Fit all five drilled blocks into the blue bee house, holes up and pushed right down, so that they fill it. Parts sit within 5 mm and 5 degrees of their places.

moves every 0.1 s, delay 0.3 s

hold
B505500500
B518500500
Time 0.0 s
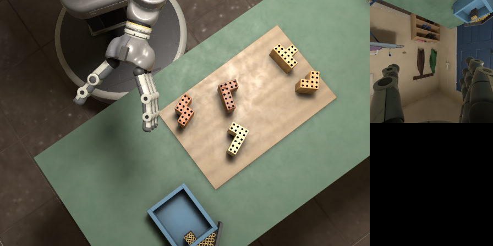C582 R458754295470533410594494467152t500408676i530590678m500590678r470590678e418676412

B532500500
B537500501
B532500501
B518500500
hold
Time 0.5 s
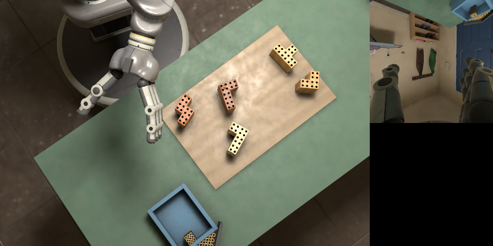C582 R462755283470533410594494467152t500408676i530590678m500590678r470590678e422676401

hold
hold
hold
Ri500501500r500501500
Ri500508497r500508497
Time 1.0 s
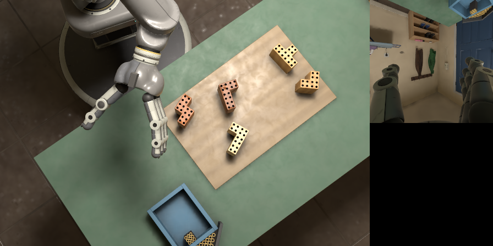C582 R464754280470533410594494467152t500408676i530590678m500590678r470590678e424676397

Ri500517491r500517491
Ri500528483r500528483
hold
Ri500515488r500515488
Ri500508493r500508493
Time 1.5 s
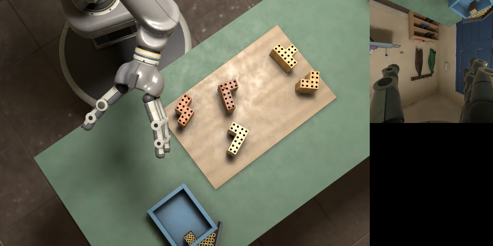C582 R464754280470533410594494467152t500407676i530608670m500590678r470608670e424676397

hold
hold
R505501499500500496500t500506500m500494500
R511503499499500491500t500512500m500488500
R519505498499500484500t500511500m500489500
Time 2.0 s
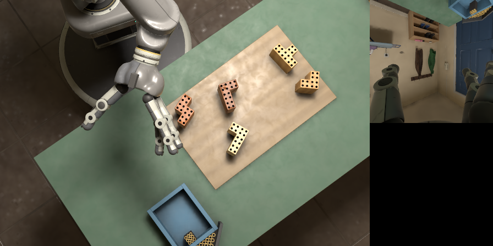C582 R464754280470533410594494467152t500407676i530625657m500590678r470625657e424676397

R526507497499500478500t500510499m500490499
R530508499500501474500t500507499m500490499
R531509500501501471500t500507500m500489500
R529510502502501471500t500507500m500488500
R528510504503501471500t500507500m500488500
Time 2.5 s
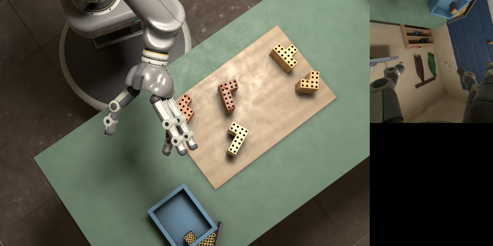C582 R475758279481539410586463466127t500423676i530625656m500572678r470625656e426676394

R527510505504502471500t500508500m500488500
R525510506506503471500t500508499m500488500
R524510507508504471500t500508499m500489500
R523509508509504472500t500509500m500495500
R523509509510505473500t500509500m500496500
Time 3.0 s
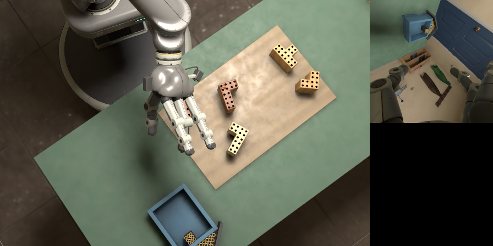C582 R491764280501548412552425459098t500433676i530625656m500554678r470625656e426676393

R522510509511506473500t500510500m500498500
R522511509512507474500t500510500
R522511510513507475500t500501500i500499501m500495500r500499501
R523510511514508476500t500508500i500494505m500482498r500494505
R523510510516508477500t500502500i500499500m500498500r500499500
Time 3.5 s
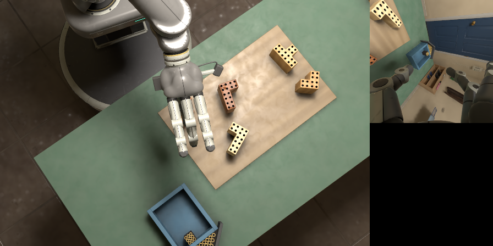C582 R503769285517557420508418443080t500445676i530625656m500547678r470625656e426676392

R523511509517509478500t500503500i500501499m500506500r500501499
R524511509517510479500t500501500m500510501
R524510508517510481500
R523510507517510483500
R520509506515509486500
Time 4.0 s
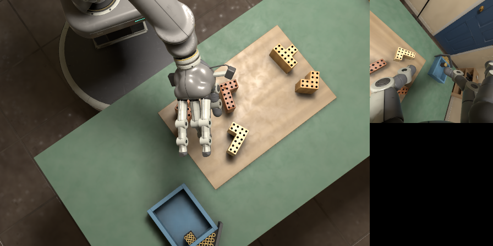C582 R518775291534568435460448425072t500450676i530624657m500545678r470624657e430675389

R518508505513508489500
R516507505512508491500
R515505504511507492500
R511504503508505494500
R508504502506503496500
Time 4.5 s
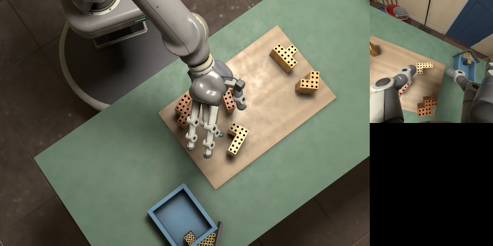C582 R528780294541574446438479424073t500450676i530624657m500547678r470624657e436675385

R505503502504502498500
R504501501502502499500
R502500501501501499500
hold
hold
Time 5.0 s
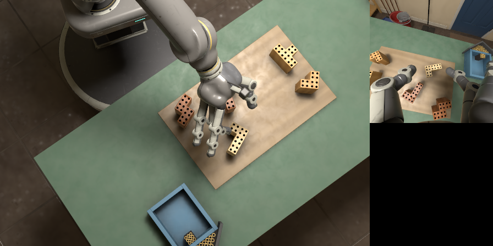C582 R534782295543577452430494429073t500450676i530624657m500547678r470624657e441676383

hold
hold
R505503503500498500500
R512506507500496499500
R520509511500493499500
R525512514500491499500
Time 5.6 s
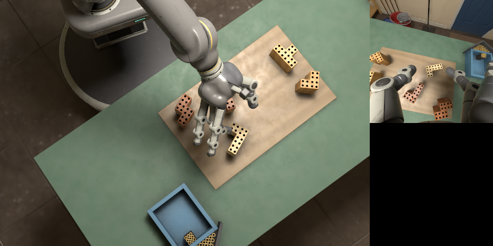C582 R535782296544576453431495428073t500450676i530624657m500547678r470624657e442676383

R527513515500491499500
R526513516500491499500
R526512516500491499500
R525512515501491499500
R527512516501491499500e512505484
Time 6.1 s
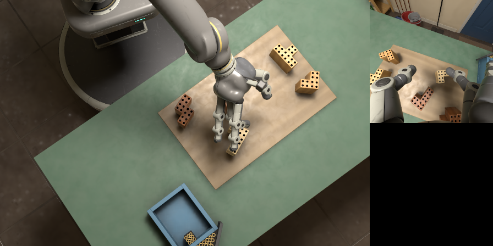C582 R548789303551576460443496418073t500450676i530624657m500547678r470624657e450677379

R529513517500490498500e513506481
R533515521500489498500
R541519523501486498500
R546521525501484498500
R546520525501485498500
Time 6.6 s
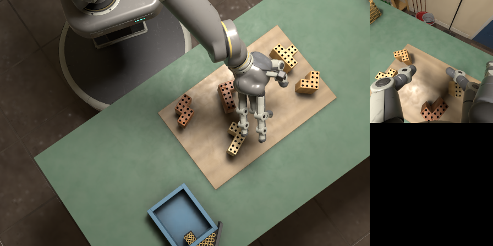C582 R562796311558575469456497410073t500450676i530624657m500547678r470624657e456679373

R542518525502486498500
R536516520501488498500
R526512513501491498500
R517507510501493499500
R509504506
